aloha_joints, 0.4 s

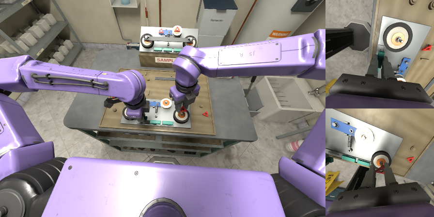R joints 127 29 66 119 94 90 22, 364 -57 117, -7 -4 -100, 50 -86 0, 26. L joints 115 48 73 137 -48 -94 24, 321 113 83, 0 -1 -100, 100 -1 0, 15. Torso joints 727. Base. Head 4 61. Camera 116 5 545, 48 3 -88, 7 -100 0
[2.013, 0.833, 1.275, 2.398, -0.845, -1.648, 0.418, 0.16, 2.218, 0.499, 1.158, 2.074, 1.645, 1.565, 0.376, 0.28, 0.727, 0.000, 0.000, 0.000, 0.071, 1.066]

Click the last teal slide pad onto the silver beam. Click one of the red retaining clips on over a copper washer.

[1.954, 0.795, 1.220, 2.390, -0.949, -1.603, 0.438, 0.00, 2.207, 0.460, 1.124, 2.103, 1.586, 1.527, 0.472, 0.00, 0.727, 0.000, 0.000, 0.000, 0.071, 1.065]
